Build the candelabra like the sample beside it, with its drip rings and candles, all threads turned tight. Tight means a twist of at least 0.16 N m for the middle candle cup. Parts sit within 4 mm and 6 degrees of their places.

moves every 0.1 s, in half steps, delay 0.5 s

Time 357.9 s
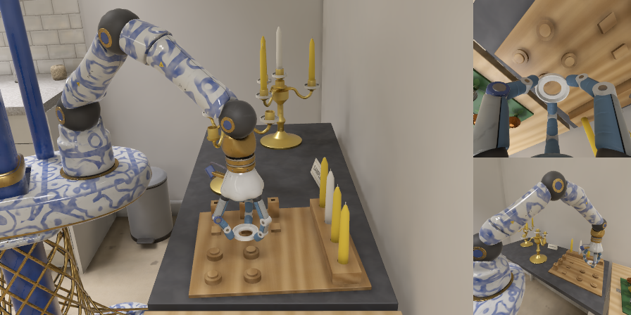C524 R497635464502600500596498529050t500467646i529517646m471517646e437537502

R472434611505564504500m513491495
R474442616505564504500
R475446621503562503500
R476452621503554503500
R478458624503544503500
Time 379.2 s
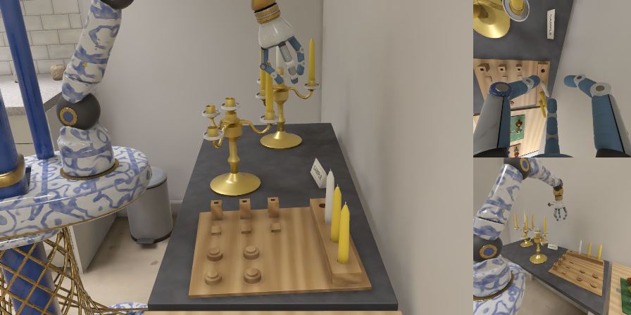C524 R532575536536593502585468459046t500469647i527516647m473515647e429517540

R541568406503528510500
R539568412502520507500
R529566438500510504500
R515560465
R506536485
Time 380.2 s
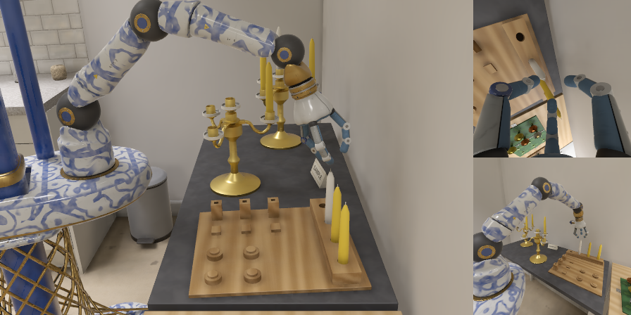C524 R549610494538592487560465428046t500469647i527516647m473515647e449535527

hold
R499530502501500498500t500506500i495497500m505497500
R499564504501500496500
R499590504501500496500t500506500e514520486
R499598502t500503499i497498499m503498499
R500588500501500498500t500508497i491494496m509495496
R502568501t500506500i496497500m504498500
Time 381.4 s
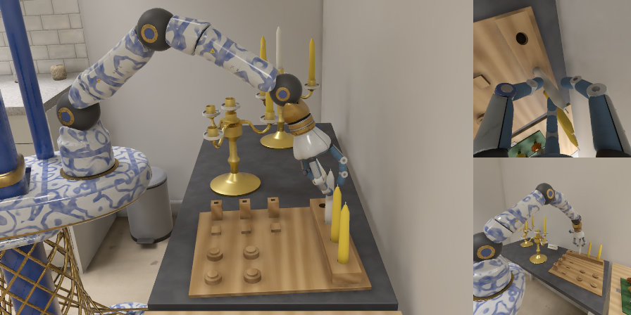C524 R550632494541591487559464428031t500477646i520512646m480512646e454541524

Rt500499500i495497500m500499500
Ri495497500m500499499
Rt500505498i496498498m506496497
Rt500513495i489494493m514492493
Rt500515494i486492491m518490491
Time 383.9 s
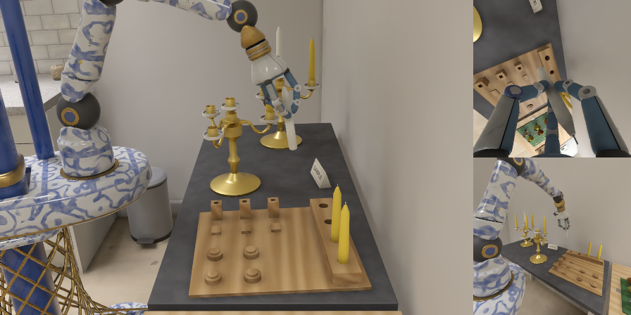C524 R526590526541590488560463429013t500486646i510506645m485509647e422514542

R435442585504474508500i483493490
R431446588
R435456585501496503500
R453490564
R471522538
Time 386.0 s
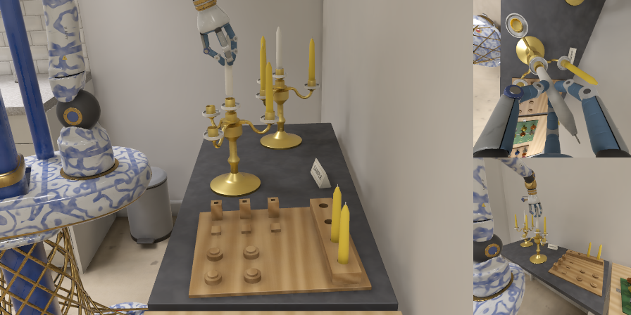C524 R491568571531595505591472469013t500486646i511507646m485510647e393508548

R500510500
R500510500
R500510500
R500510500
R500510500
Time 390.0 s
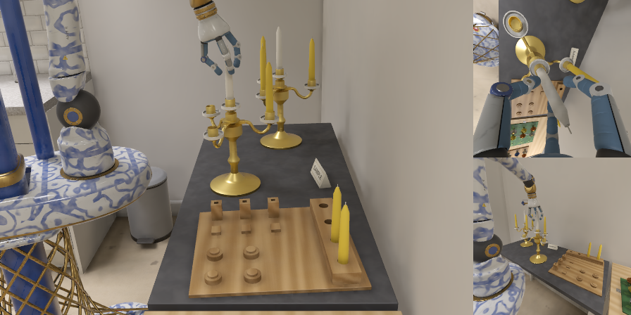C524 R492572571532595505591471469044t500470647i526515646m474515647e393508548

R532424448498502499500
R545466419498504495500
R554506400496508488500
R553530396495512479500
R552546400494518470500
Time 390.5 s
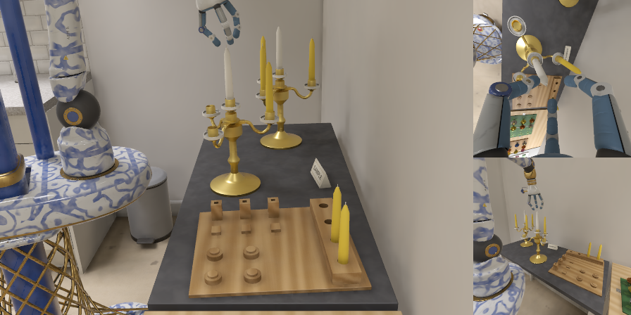C524 R492550570532595505591471469046t500469647i527515646m473516647e394508548

R551552402495524462500
R551556402497526461500
R551556402500526466500
R552554406503526475500
R555554403506526485500
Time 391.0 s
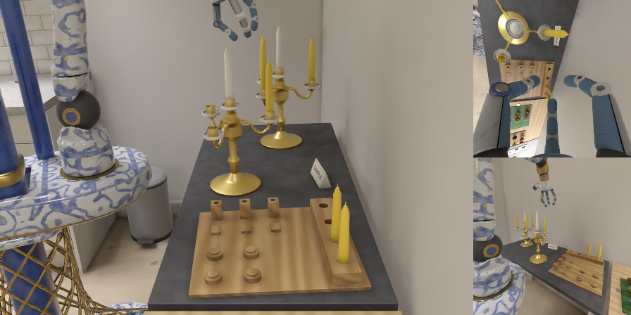C524 R505547548541591500585461464046t500469647i527515646m473516647e400508546

R559556403508526496500
R561554405510526508500e592520466
R561552405512526515500
R564552402513526522500
R564554407510524525500
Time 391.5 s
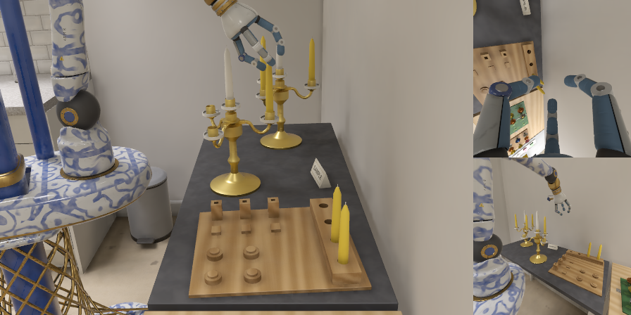C524 R519560522562577488561442447046t500469647i527515646m473516647e399508545

R562560408509520522500
R557568415505514515500
R551578421502508507500
R543590435499504502500
R533600450
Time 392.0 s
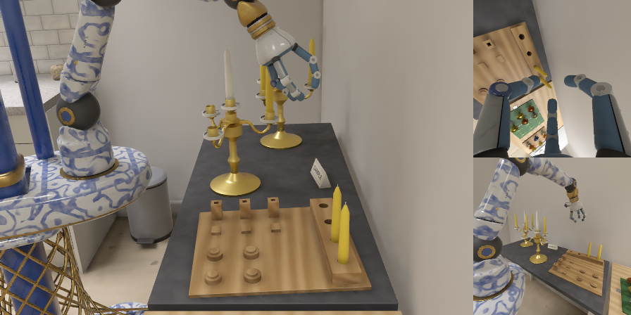C524 R535574497549586483554455428046t500469647i527515646m473516647e424515535

R521598467
R510586485
R503558497
hold
R499504502
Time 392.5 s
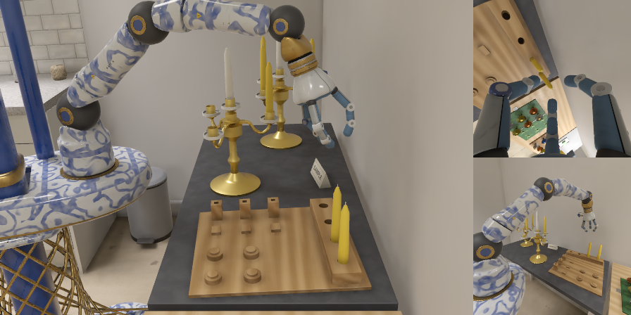C524 R547595477537591483551464422046t500469647i527515646m473516647e449536522

hold
hold
hold
hold
hold
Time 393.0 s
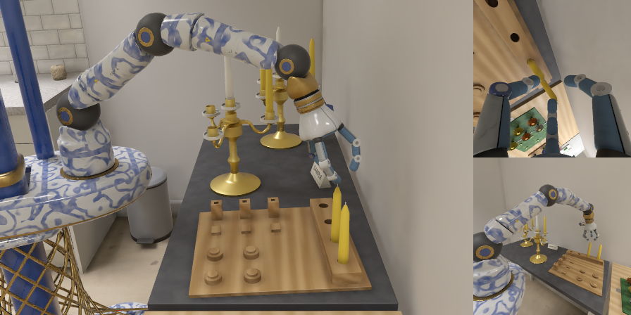C524 R550611473538591482551463422046t500469647i527515646m473516647e453542519

R500520500t500506500i496498500m504497500
R497544501
R499564502501500498500i496498500m504497500
R499574502501500496500t500503500i496498500m504498500
R500578500t500504498i495497498m505497498
R500576500t500502500i499499500m502499500
R500564500t500505500i497498500m504498500
R500544500t500503501
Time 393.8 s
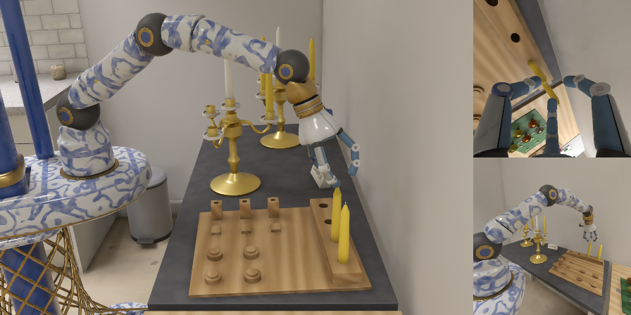C524 R549615474538591482551463422040t500473647i525514646m476514647e453542519

R500524500t500504500i497498500m503498500
Rt500505500i496498500m504498500
Rt500505500m504498500
Rt500505500i497498500m504498500
Rt500500499i496498500m499500500
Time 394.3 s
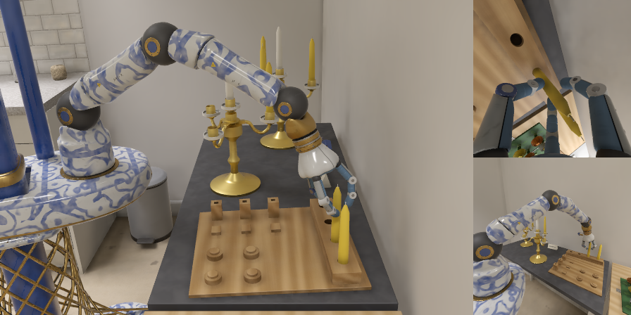C524 R550634474539590483550463422030t500478646i521512646m480511646e456548517

Rt500499500m499500500
Ri496498501
Ri496498500
Ri496497500
Rt500506497i494496496m507495496
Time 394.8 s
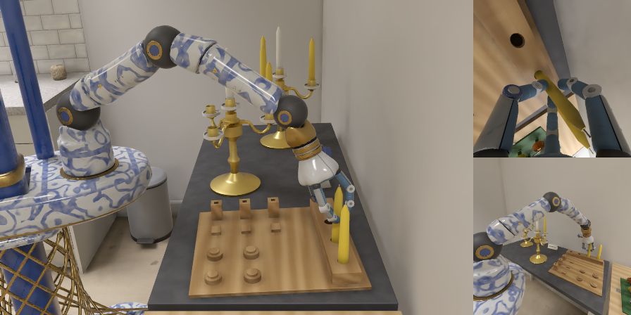C524 R550637474540590483550463422019t500484647i516509646m485510647e457549517

R498496499t500511495i489494493m513492493
R498478499t500513494i487493491m516491492
R500458500t500511495
R500440500
R497426501t500511495m515491492
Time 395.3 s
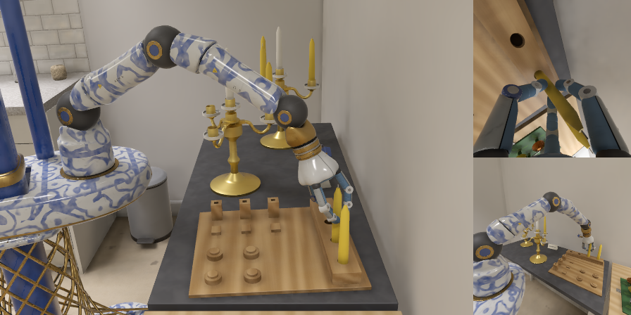C524 R550637474540590483550463422018t500483647i512507647m483510647e457549517

R489406507t500513494i486492491m517490490
R478392513t500515493i484492490m519489489
R456390526t500515492i483491490m520488488
R437400538
R420416549e417418535
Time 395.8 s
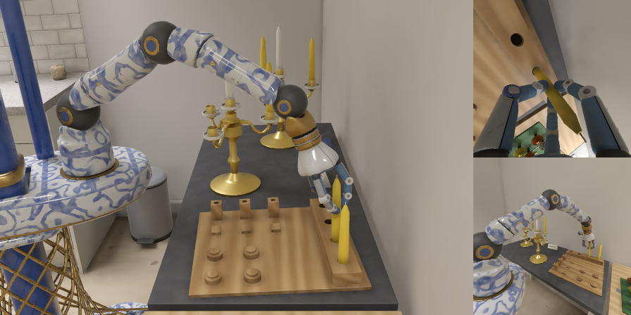C524 R549630474540590483550463422014t500485646i511506646m485509646e455546518

R408428553499498502500
R400444557500492504500
R396452562500488506500
R395458566501482509500
R396462568501476509500
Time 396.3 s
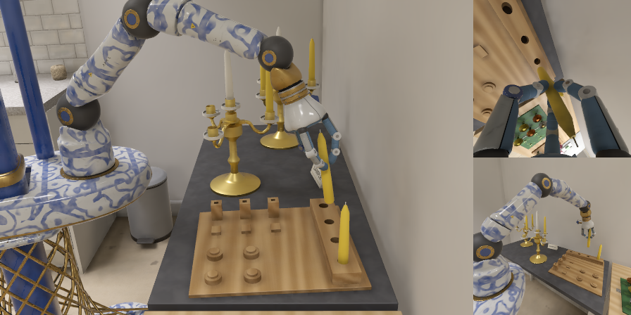C524 R541604479540590483550462422013t500485646i510506645m485509646e444530524

R401466572501472509500
R405468578500468511500
R411466586502466511500
R421466592503466510500
R429466600501466509500
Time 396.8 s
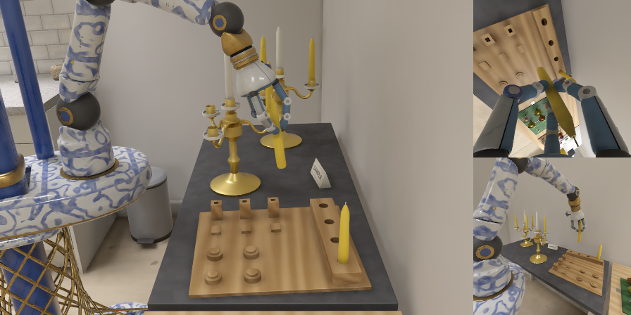C524 R515589494539591485557463427013t500485646i510506645m485509646e418513535

R439468608501466509500
R450468614502466507500i484492490m520487487
R459468617504466506500
R471470619504466506500
R480472623502464505500
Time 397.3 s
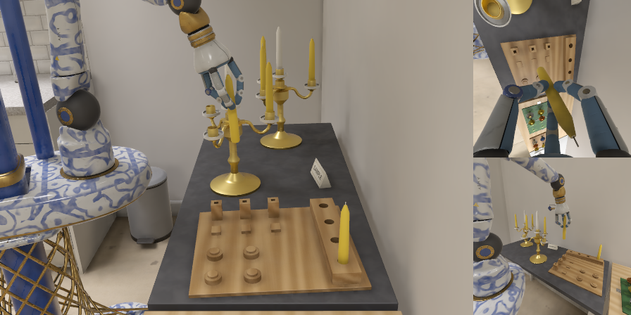C524 R492580515536593495577467445013t500485646i510506645m485509646e394507545

R487474623503466503500
R488478624504470501500
R491484627504476501500
R491494627504482501500
R494514621503488499500
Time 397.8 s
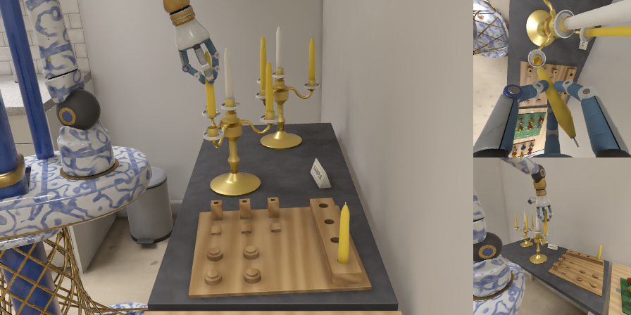C524 R479572545532595506591471470013t500485646i510506645m485509646e379508550

R491536610
R495556573
R498564535502498501500
R500544511t500515492i484493491
R499516504
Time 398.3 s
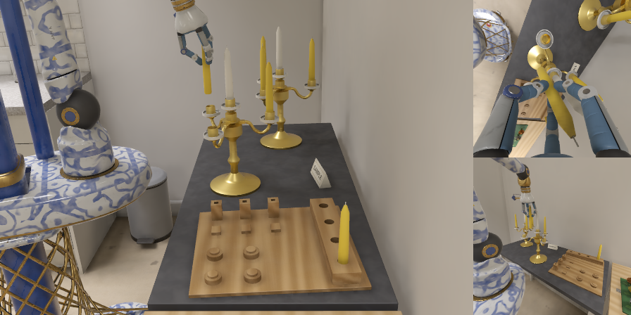C524 R476567577528595514596473492013t500485646i510506645m485509646e379508550

Rt500513493i487495493m517488489
Rt500510495i490496495m514490492
hold
hold
hold
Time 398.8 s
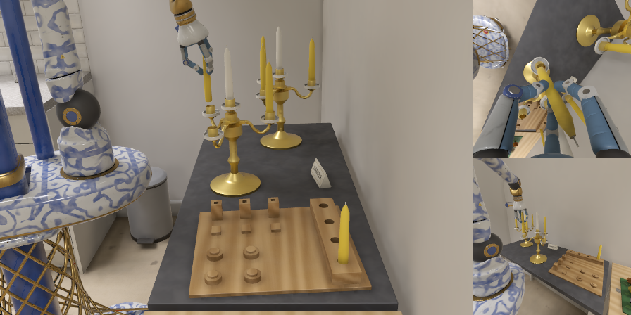C524 R475579594528595515596473495013t500485646i510506645m485509646e384508550

R504500500
R508504503497500501500
R509506503496500500500
R508506503
R504506501498500499500
R502508501
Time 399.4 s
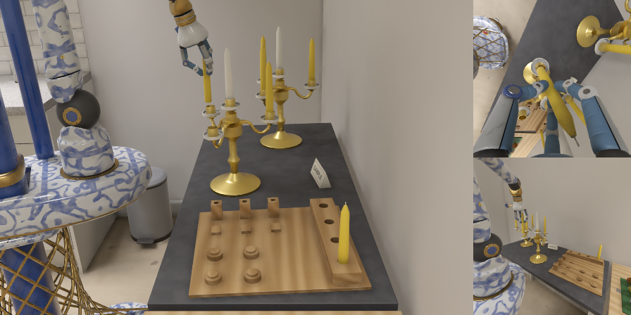C524 R474579594528595516596473495014t500485646i510506646m485509646e384508550

R500510500
R500510500
R498510499
R500510500
R500510500
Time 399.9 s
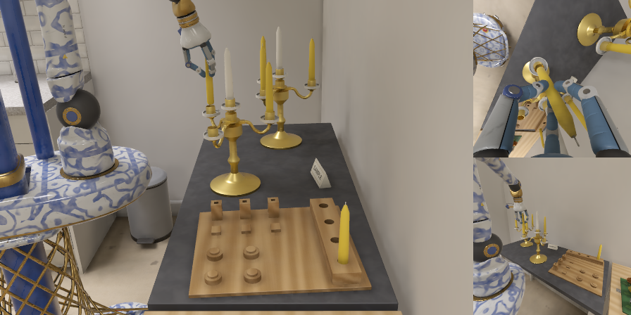C524 R476581594527595513596473496014t500485646i510506646m485509646e387507550

R500512500
R500512500t500511494m515489491
R500514500t500513493i488494493m517488489
R500514500t500514492i486493492m519487488
R500514500t500515492i485493491m520486487
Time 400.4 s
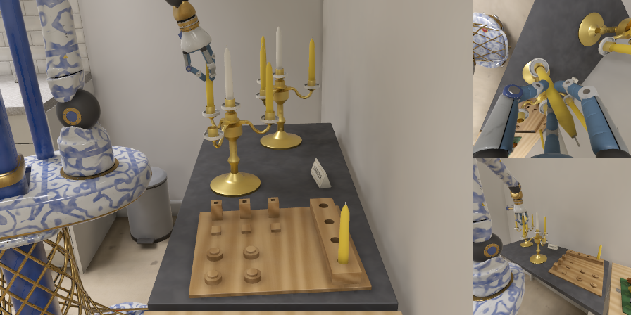C524 R476584594527595513596473496014t500485646i510506646m485509646e387507550

R500512500
R500514500
R500512500
R500508500
hold
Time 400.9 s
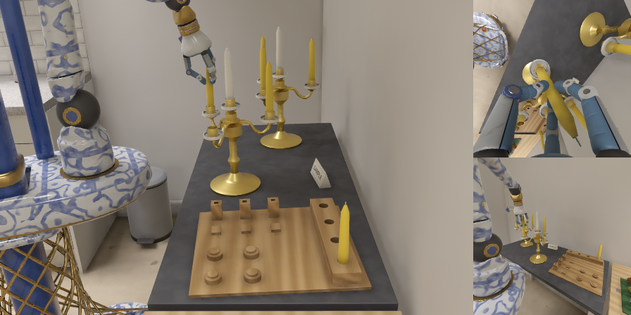C524 R476586594528595513596473496013t500486646i510506645m485509646e388507550

R500500500
R500498500
Ri486493492m519487487
Rt500510495i491496496m514490491
hold
Rm515489491
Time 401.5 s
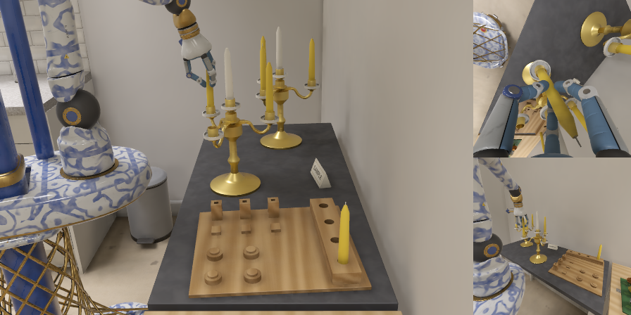C524 R476588594527595513596473496013t500486646i510506645m485509646e389507551

Rt500507497i494497497m510493495
Rt500502499i498499499m503498499
Rt500499500i501500500m499500500
Rt500499500i501501500m499501500
Rt500498500i501501500m499501500
Rt500498500i502501500m498501500
Rt500493500i508505500m494503500
Rt500491500i510506500m492504500
Rm494503500
Ri506503500m498501500
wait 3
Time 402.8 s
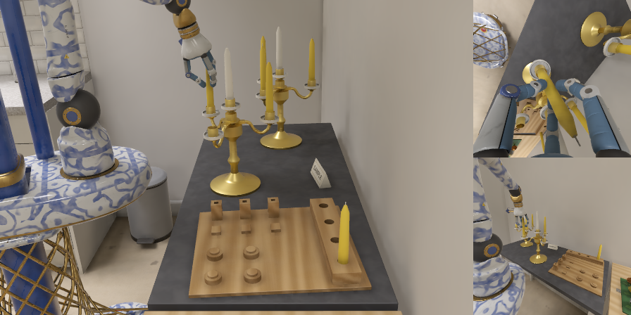C524 R476588594527595513596473496022t500481646i514508646m482511646e389507550

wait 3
R500494500t500495500i504502500m496502500
R500476500
R503454499
R503434499
R502424501
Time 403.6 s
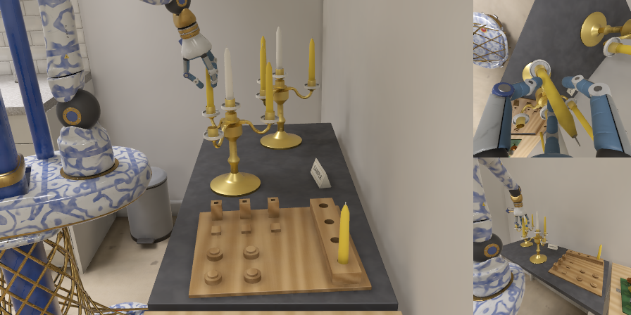C524 R476588594527595513596473496037t500474646i523514646m477514646e389507550

R500414500
R503406497
R508394490
R515390476
R528402448
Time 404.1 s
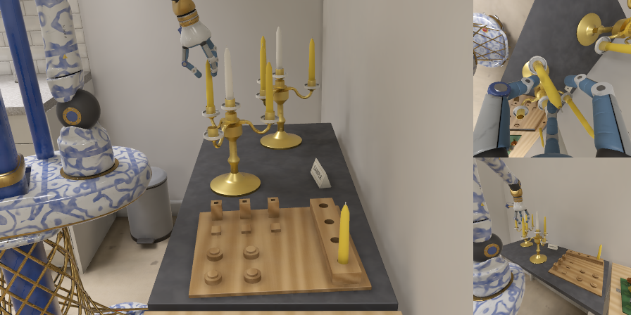C524 R476578594528595513596473496046t500469646i527516646m473516646e387507550

R539426423
R549462403
R555494392
R555520390
R553534392
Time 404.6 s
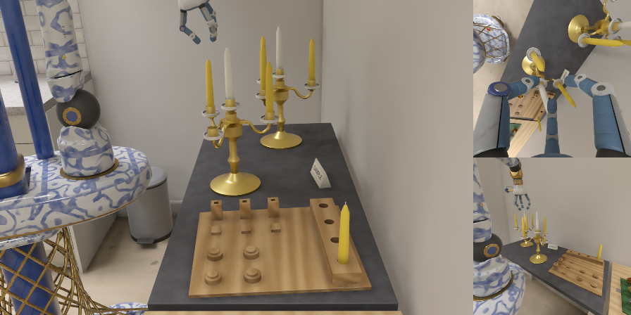C524 R478551591528595514596473496046t500469646i527516646m473516646e387507550

R551542395498506495500
R551548397497510490500
R548550398497516480500
R548552398498524470500
R546550400499532461500
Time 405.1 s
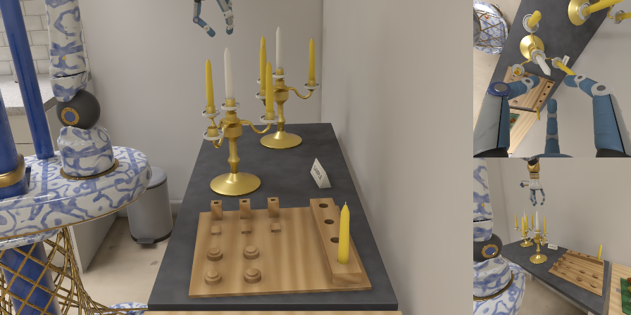C524 R491547565527595514596473496046t500469646i527516646m473516646e395507548

R547550400501536458500
R550552399503536458500
R549552403505536463500
R550554399509536471500
R552552400511536481500
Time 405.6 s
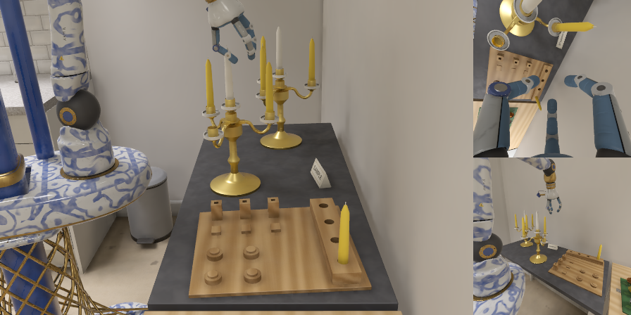C524 R505559538544590508589458483047t500469646i527516646m473516646e397508545

R554552400514534492500e570514460
R556552401515534501500
R556552399514536509500
R557552404515536518500
R559550404514536526500
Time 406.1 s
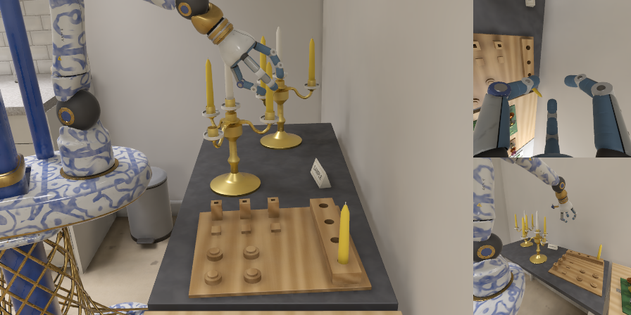C524 R518572511568573494564437456047t500469646i527516646m473516646e400508543

R559552403510536529500
R559554403507530526500
R557558404505524521500
R552562404501516513500
R548566417500510506500
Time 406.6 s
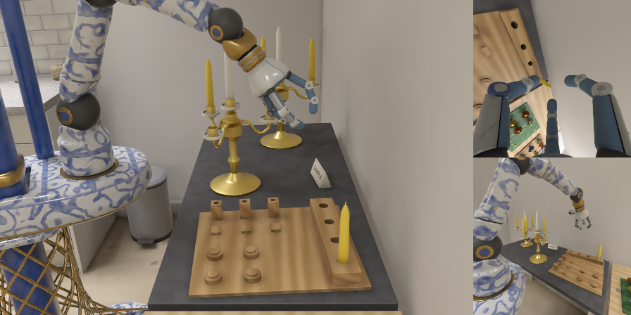C524 R532586485558580484551449431047t500469646i527516646m473516646e422515532

R532564443
R517556470498502499500
R508530490
hold
hold
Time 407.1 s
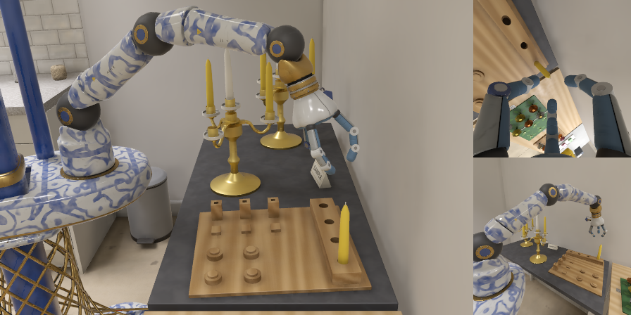C524 R546602460537591480544464418047t500469646i527516646m473516646e452541517

hold
hold
hold
hold
R500530500501500498500t500503500i497499500m503498500
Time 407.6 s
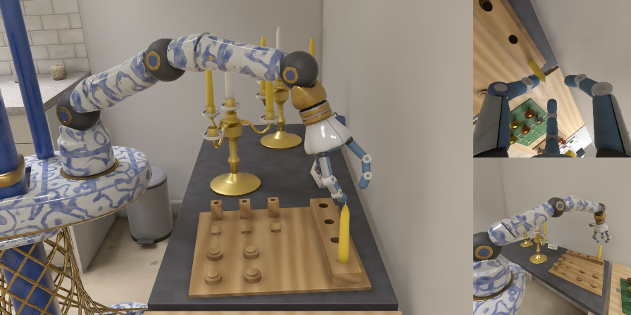C524 R549611454536591478543463417047t500469646i527516646m473516646e458555511

R498564499t500504500i497498500m504498500
R500590500499498497500t500504500i497498500m504498500
R499598502500498496500t500504500i497498500m504498500
R499590502t500504500i497498500m504498500
R500570500t500504500i497498500m504498500
R500540500t500504500i497498500m504498500
Rt500504500i497498500m504497500
